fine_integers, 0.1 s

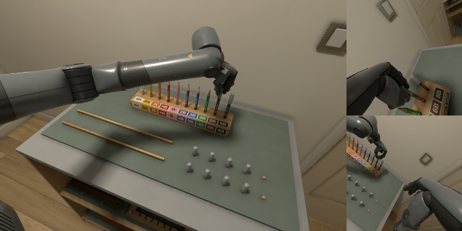R 565 -279 332, 0 1 -100, 92 38 0, 96, tips 17 -13 122, 29 106 123, 6 107 125, -18 107 121. L 748 87 179, 5 4 -100, -97 26 -4, 7, tips 16 -33 123, 24 -57 125, 6 -57 125, -13 -42 58. Base. Camera 209 -131 562, 56 46 -69, 66 -75 4
56497,-27906,33240,-17444,-26100,-85,9600,1684,-1270,12194,2906,10596,12350,560,10699,12461,-1797,10679,12108,74801,8679,17887,-18750,24430,-21,706,1613,-3347,12291,2441,-5717,12453,560,-5690,12491,-1346,-4215,5817,0,0,0

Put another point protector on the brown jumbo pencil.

56485,-27903,33246,-17445,-26100,-84,9600,1682,-1267,12195,2905,10593,12350,560,10697,12462,-1797,10676,12109,74781,8623,17506,-18739,24426,-42,0,1741,-4059,12164,2439,-5400,12349,560,-5360,12315,-1338,-4229,5821,0,1,-3
